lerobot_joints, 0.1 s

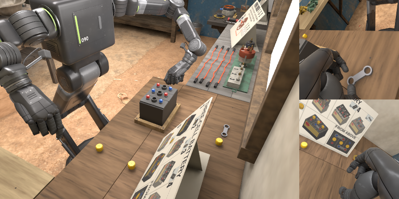R joints 128 106 -115 135 -108 73 -148, 324 -393 238, 0 0 -100, 100 0 0, 20, tips 15 22 124, 15 72 126, 6 44 74, -10 41 66, -21 39 59. L joints 73 65 -98 98 119 -68 -99, 332 278 41, 0 0 -100, 49 87 0, 16, tips 17 -25 107, 17 -68 108, 6 -43 74, -10 -40 66, -21 -39 59. Torso joints 345. Base. Camera 780 -587 671, -46 65 -61, 81 58 2
{"right_j1.pos": 128.2, "right_j2.pos": 106.3, "right_j3.pos": -114.9, "right_j4.pos": 135.2, "right_j5.pos": -108.1, "right_j6.pos": 73.1, "right_j7.pos": -148.1, "right_grip.pos": 21, "right_thumb_x.pos": 14.9, "right_thumb_y.pos": 22.3, "right_thumb_z.pos": 124.1, "right_index_x.pos": 15.2, "right_index_y.pos": 71.6, "right_index_z.pos": 125.6, "right_middle_x.pos": 6.1, "right_middle_y.pos": 43.6, "right_middle_z.pos": 74.0, "right_ring_x.pos": -9.8, "right_ring_y.pos": 40.5, "right_ring_z.pos": 66.0, "right_little_x.pos": -21.5, "right_little_y.pos": 39.1, "right_little_z.pos": 59.3, "left_j1.pos": 73.1, "left_j2.pos": 64.9, "left_j3.pos": -98.4, "left_j4.pos": 98.4, "left_j5.pos": 118.7, "left_j6.pos": -68.0, "left_j7.pos": -99.2, "left_grip.pos": 16, "left_thumb_x.pos": 16.9, "left_thumb_y.pos": -25.1, "left_thumb_z.pos": 106.9, "left_index_x.pos": 17.2, "left_index_y.pos": -68.4, "left_index_z.pos": 107.8, "left_middle_x.pos": 6.2, "left_middle_y.pos": -43.4, "left_middle_z.pos": 74.1, "left_ring_x.pos": -9.9, "left_ring_y.pos": -40.3, "left_ring_z.pos": 65.9, "left_little_x.pos": -21.3, "left_little_y.pos": -39.0, "left_little_z.pos": 59.4, "t1.pos": 344.8, "forward.pos": 0.0, "left.pos": 0.0, "turn_left.pos": 0.0}

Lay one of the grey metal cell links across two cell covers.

{"right_j1.pos": 128.2, "right_j2.pos": 106.3, "right_j3.pos": -114.9, "right_j4.pos": 135.3, "right_j5.pos": -108.1, "right_j6.pos": 73.1, "right_j7.pos": -148.1, "right_grip.pos": 21, "right_thumb_x.pos": 15.0, "right_thumb_y.pos": 22.3, "right_thumb_z.pos": 124.1, "right_index_x.pos": 15.2, "right_index_y.pos": 70.8, "right_index_z.pos": 125.5, "right_middle_x.pos": 6.3, "right_middle_y.pos": 43.5, "right_middle_z.pos": 74.1, "right_ring_x.pos": -9.9, "right_ring_y.pos": 40.5, "right_ring_z.pos": 66.1, "right_little_x.pos": -21.3, "right_little_y.pos": 39.0, "right_little_z.pos": 58.8, "left_j1.pos": 72.8, "left_j2.pos": 64.9, "left_j3.pos": -98.5, "left_j4.pos": 98.5, "left_j5.pos": 118.5, "left_j6.pos": -67.6, "left_j7.pos": -99.3, "left_grip.pos": 16, "left_thumb_x.pos": 16.9, "left_thumb_y.pos": -24.9, "left_thumb_z.pos": 107.0, "left_index_x.pos": 16.6, "left_index_y.pos": -68.3, "left_index_z.pos": 108.0, "left_middle_x.pos": 6.2, "left_middle_y.pos": -43.4, "left_middle_z.pos": 74.2, "left_ring_x.pos": -9.8, "left_ring_y.pos": -40.1, "left_ring_z.pos": 65.2, "left_little_x.pos": -21.0, "left_little_y.pos": -39.0, "left_little_z.pos": 59.5, "t1.pos": 344.8, "forward.pos": 0.2, "left.pos": 0.0, "turn_left.pos": 0.0}
